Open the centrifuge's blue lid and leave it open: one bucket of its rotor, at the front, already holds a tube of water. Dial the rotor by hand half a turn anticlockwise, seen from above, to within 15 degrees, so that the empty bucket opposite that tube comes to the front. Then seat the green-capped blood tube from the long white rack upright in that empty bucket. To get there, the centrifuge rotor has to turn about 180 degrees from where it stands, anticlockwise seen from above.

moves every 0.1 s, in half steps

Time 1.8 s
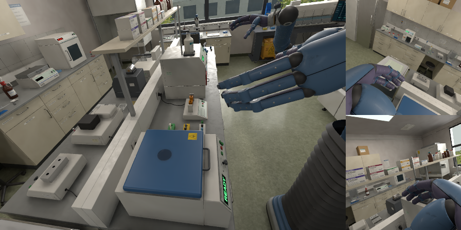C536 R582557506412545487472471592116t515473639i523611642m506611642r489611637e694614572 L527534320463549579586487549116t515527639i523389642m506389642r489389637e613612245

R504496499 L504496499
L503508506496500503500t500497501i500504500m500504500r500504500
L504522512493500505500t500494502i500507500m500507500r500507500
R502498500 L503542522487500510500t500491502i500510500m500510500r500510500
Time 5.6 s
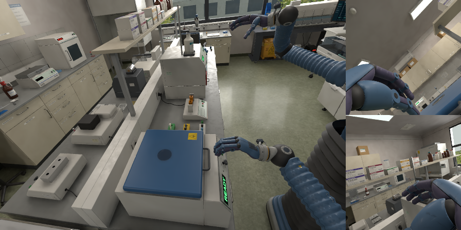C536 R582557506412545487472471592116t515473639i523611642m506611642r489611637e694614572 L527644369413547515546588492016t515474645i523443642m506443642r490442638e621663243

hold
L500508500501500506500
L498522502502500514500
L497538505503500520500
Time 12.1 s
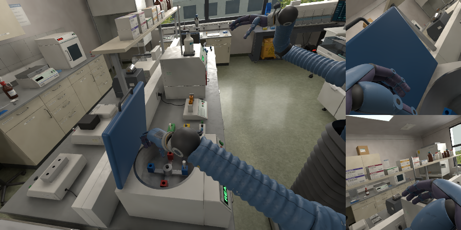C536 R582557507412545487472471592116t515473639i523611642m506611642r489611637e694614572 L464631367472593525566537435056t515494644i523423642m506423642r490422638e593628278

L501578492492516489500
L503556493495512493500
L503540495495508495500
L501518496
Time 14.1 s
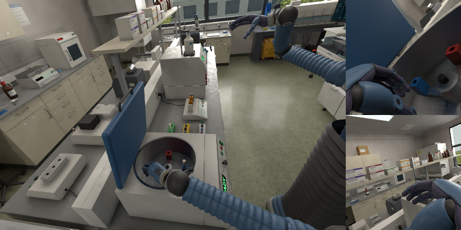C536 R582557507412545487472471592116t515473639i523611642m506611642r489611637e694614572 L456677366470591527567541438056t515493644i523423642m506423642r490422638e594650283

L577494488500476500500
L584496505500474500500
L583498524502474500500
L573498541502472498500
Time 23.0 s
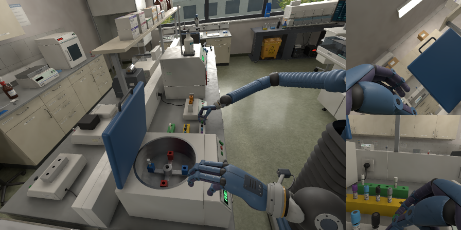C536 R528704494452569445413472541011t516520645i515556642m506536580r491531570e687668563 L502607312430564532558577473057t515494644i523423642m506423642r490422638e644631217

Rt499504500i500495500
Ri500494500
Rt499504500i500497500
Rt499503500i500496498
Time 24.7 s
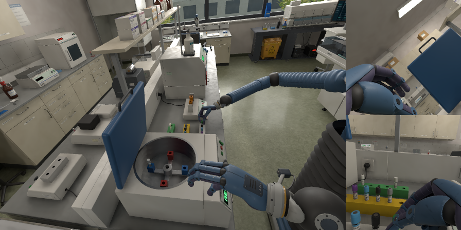C536 R528704494452569445413472541008t516523645i515552642m506538573r491535558e686668562 L502607312430564532558577473057t515494644i523423642m506423642r490422638e644631217

hold
R502494502
R502476502t499509500m500500496e492482503
R504458501
R504442501
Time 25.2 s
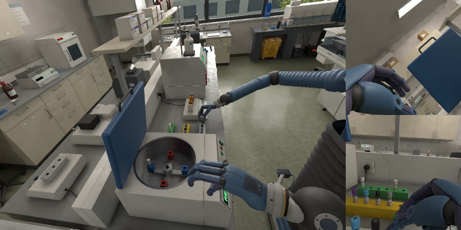C536 R527701494452569445413472541008t516523645i515552642m506538570r491536558e686665563 L502607312430564532558577473057t515494644i523423642m506423642r490422638e644631217

R504438499
R502426500
R500416498500498500500t500510500i502489496m501499497
R497404494e483454505
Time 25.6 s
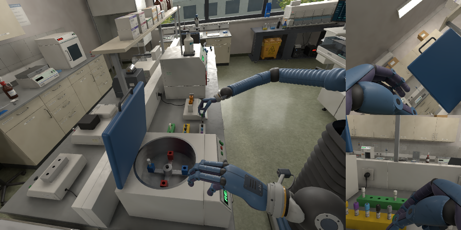C536 R528685494452569445413472541008t516523645i515552642m506538570r491536558e686658565 L502607312430564532558577473057t515494644i523423642m506423642r490422638e644631217

R493398483500496500500e474452500
R482404462500492498500e456460489
R471418442500490498500e440470477
R462432427500488498500e428476467
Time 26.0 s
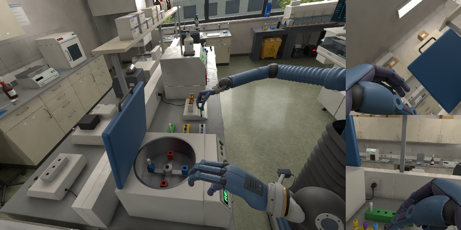C536 R524665486456569443411473536008t516523645i516552642m507538569r491536558e677649563 L503607312430564532558577473057t515494644i523423642m506423642r490422638e644632217

R459438421500486498500e425478461
R459440419498486500500e425480457
R461442419498486500500e426480455
R461442421500486498500e426478451
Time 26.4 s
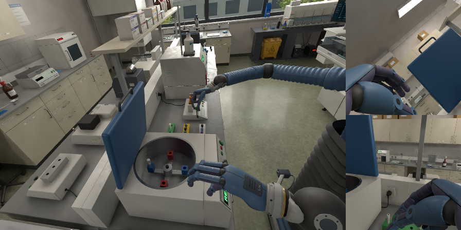C536 R515653468463569438407474527008t516523645i516552642m507538569r491536558e662644555 L502607312430564532558577473057t515494644i523423642m506423642r490422638e644631217

R459442421500486498500e423474445
R459442419500486498500e424474441
R461444417498486498500e425478437
R462450415498488500500e429482434
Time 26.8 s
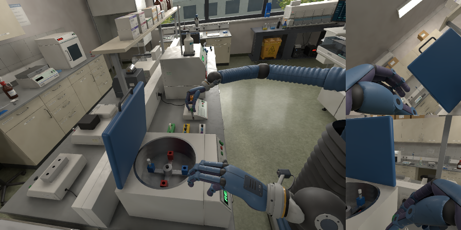C536 R507643452471570435405476518008t516523645i516552642m507538569r491536558e647638544 L502607312430564532558577473057t515494644i523423642m506423642r490422638e644631217

R466458410500490500500e433484432
R469464406500492500500e434482429
R473472403500494500500e438488427
R478484400500496500500e444492428
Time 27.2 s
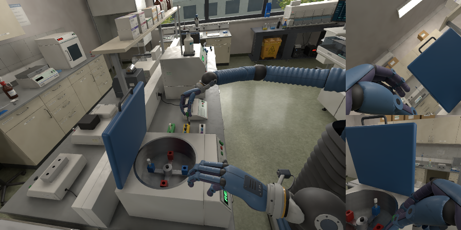C536 R498635429477570432403477510008t516523645i516552642m507538569r491536558e633634530 L502607312430564532558577473057t515494644i523423642m506423642r490422638e644632217

R480486398498496500500e448490427
R484496397e450498425
R486504399e454502426
R487512401e456504424
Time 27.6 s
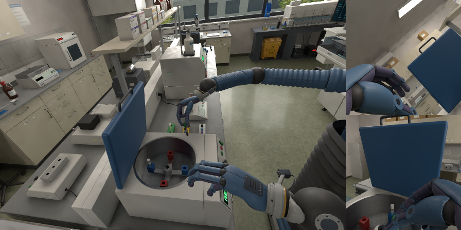C536 R494634406478569431403477508008t516523645i516552642m507538569r491536558e623632515 L502607312430564532558577473057t515494644i523423642m506423642r490422638e644631217

R488518409e463508429
R490526425
R493536442
R493544453
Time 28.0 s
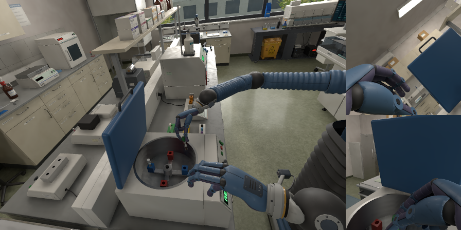C536 R491641389478569431403477508008t516523645i516552642m507538569r491536558e617635503 L502607312430564532558577473057t515494644i523423642m506423642r490422638e644631217

R494548460
R497552466e486528462
R498552472e489524467
R499538480
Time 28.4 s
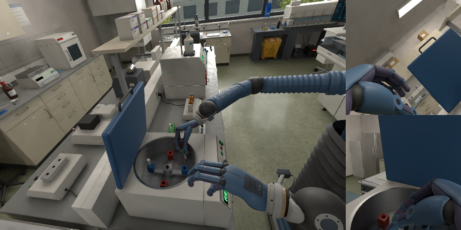C536 R489652381478569431403477508008t516523645i516552642m507538569r491536558e615640497 L502607312430564532558577473057t515494644i523423642m506423642r490422638e644631217

R500528486
hold
hold
R505494503
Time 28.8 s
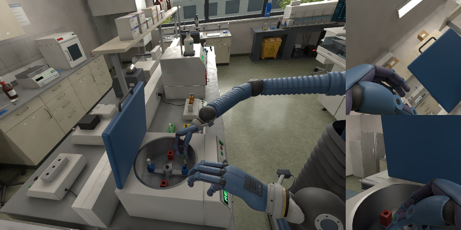C536 R488656379478569431403477508008t516523645i516552642m507538569r491536558e615643496 L502607312430564532558577473057t515494644i523423642m506423642r490422638e644631217

R504496501
R502498502
R500502502
R501506504500500498500
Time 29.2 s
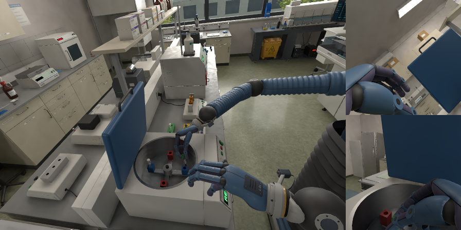C536 R488657379478569431403477508008t516523645i516552642m507538569r491536558e615643495 L502607312430564532558577473057t515494644i523423642m506423642r490422638e644631217

R501506504499500496500
R498506502
R498506502
R498504502
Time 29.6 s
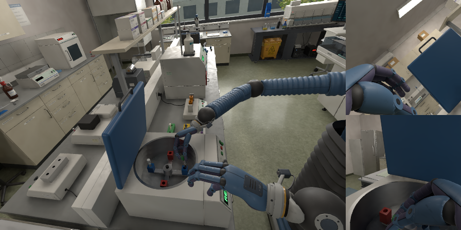C536 R487659379479570431403479508008t516523645i516552642m507538569r491536558e615644495 L502607312430564532558577473057t515494644i523423642m506423642r490422638e644631217

R498502502
R498502502
R496502503
R496500503
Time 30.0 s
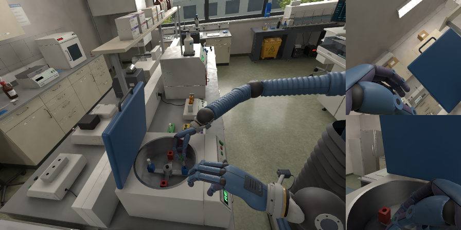C536 R486661379479570431403479508008t516523645i516552642m507538569r491536558e614644494 L502607312430564532558577473057t515494644i523423642m506423642r490422638e644631217

R500500502
R502500502
R507500503501502504500
R510502502501502508500
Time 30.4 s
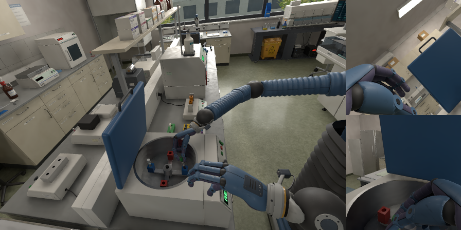C536 R486662379478570432403478509007t516523645i516552642m507538569r491536558e614645494 L502607312430564532558577473057t515494644i523423642m506423642r490422638e644631217

R512504500501500508500
R512506500501498508500
R512504500501500508500
R512504500501500508500
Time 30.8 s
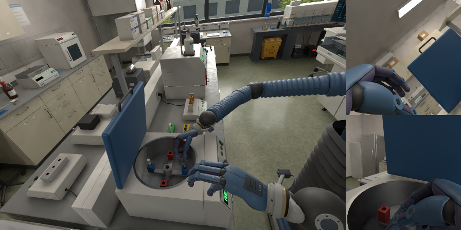C536 R487663379474569432404472508007t516523645i516552642m507538569r491536558e616648496 L502607312430564532558577473057t515494644i523423642m506423642r490422638e644631217

R510506500501500508500
R508508501499500506500e501512496
R506508501499500504500
R504506501501500504500
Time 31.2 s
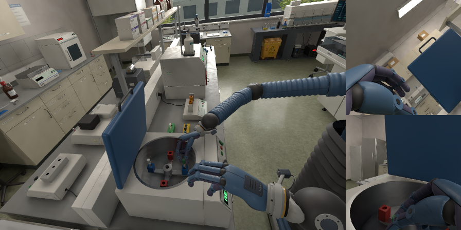C536 R488665379471568432406468508007t516523645i516552642m507538569r491536558e617651497 L502607312430564532558577473057t515494644i523423642m506423642r490422638e644631217

R504510501
R504508501
R504506501
R502506502
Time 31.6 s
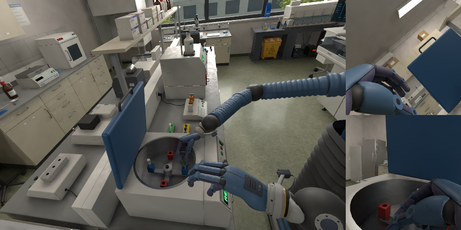C536 R489668379470568433406467508007t516523645i516552642m507538569r491536558e617653497 L502607312430564532558577473057t515494644i523423642m506423642r490422638e644631217

R502506502
R504504501
R504502501
hold
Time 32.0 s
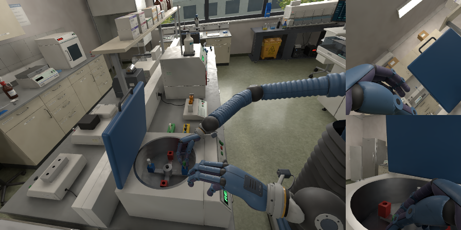C536 R489669379470568433406467508007t516523645i516552642m507538569r491536558e617654497 L502607312430564532558577473057t515494644i523423642m506423642r490422638e644631217

hold
Rt500508500i501492497
Rt500503500i500497499m500500499
Rt500499500i500501500m500500499
Rm500500499
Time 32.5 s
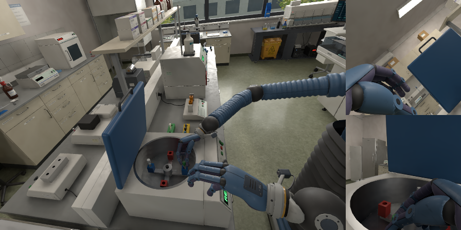C536 R489670379470568433406467508009t518522645i516553643m507538569r491536558e617654497 L502607312430564532558577473057t515494644i523423642m506423642r490422638e644631217

Rt499499500m500500499
Rt499499500i500500499m500500499
Rt499497500i500503499m500500499
Rt498492500i500509500m500498503r500498503
Ri500510500m500498505r500498506
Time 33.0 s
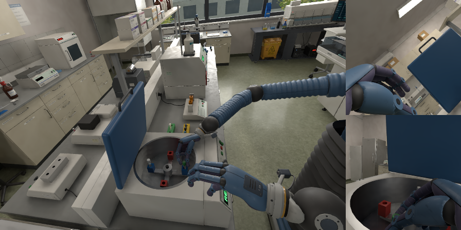C536 R489670379470568433406467508015t517518645i516558642m506537570r491535559e617654496 L502607312430564532558577473057t515494644i523423642m506423642r490422638e644631217

Rt498497500i499506500m500498508r500498507
R503492504t498501500r500499507
R505478509t498503500m500498505r500498506
R509464517t499504500m500499505
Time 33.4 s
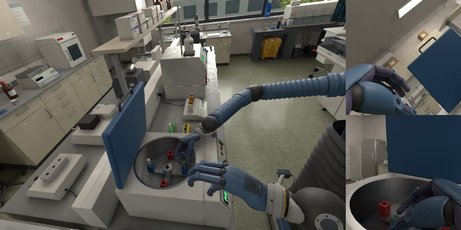C536 R489669379470568433406467508021t516514645i515564642m506536575r491533567e617654497 L502607312430564532558577473057t515494644i523423642m506423642r490422638e644631217

R514452522t499504500r500499502
R516446526e501468518
R523434531m500500502e504460528
R528424538e507462531
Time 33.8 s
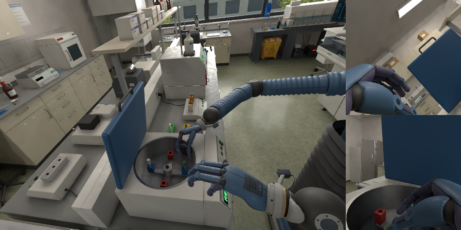C536 R492657385470568433406467508018t516517645i515564642m506536578r491532570e619647503 L502607312430564532558577473057t515494644i523423642m506423642r490422638e644631217

R537420545500504500500e514464540
R544416552500508498500
R554422558502516498500
R560432563501524496500
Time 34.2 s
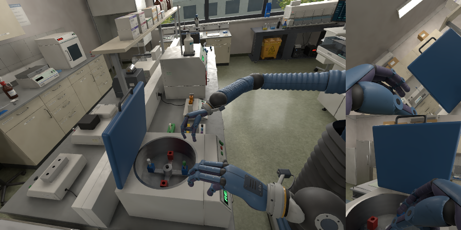C536 R499643394467568434406467513018t516517645i515564642m506536578r491532570e624640515 L502607312430564532558577473057t515494644i523423642m506423642r490422638e644631217

R565438567501532496500e528482548
R565444567501536496500e525476543
R560450561501534496500
R553456555501528496500
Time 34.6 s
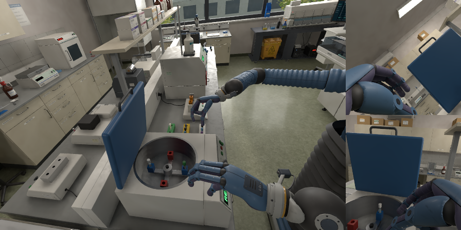C536 R511631408454569444411470535018t516517645i515564642m506536578r491532570e630636525 L502607312430564532558577473057t515494644i523423642m506423642r490422638e644632217

R539466543501522496500
R527478528502516498500
R514488514
hold
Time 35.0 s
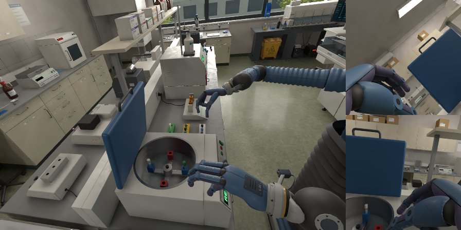C536 R519625416448571452417471547018t516517645i515564642m506536578r491532570e632634528 L502607312430564532558577473057t515494644i523423642m506423642r490422638e644632217

hold
hold
R505496503
hold
hold
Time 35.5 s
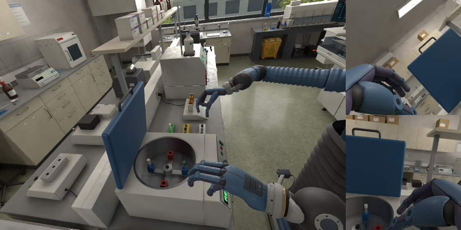C536 R519625417448571452417471547018t516517645i515564642m506536578r491532570e633634529 L502607312430564532558577473057t515494644i523423642m506423642r490422638e644632217

hold
hold
hold
hold
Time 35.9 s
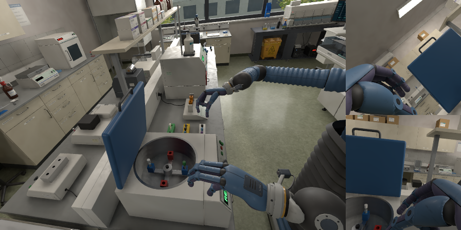C536 R519625417448571452417471547018t516517645i515564642m506536578r491532570e633634529 L502607312430564532558577473057t515494644i523423642m506423642r490422638e644632217

hold
hold
hold
hold
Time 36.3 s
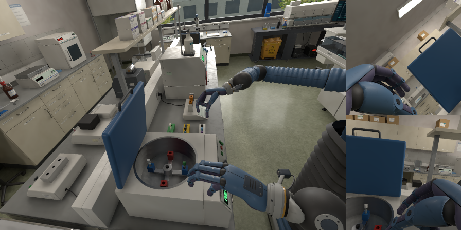C536 R519625417448571452417471547018t516517645i515564642m506536578r491532570e633634529 L502607312430564532558577473057t515494644i523423642m506423642r490422638e644632217

done
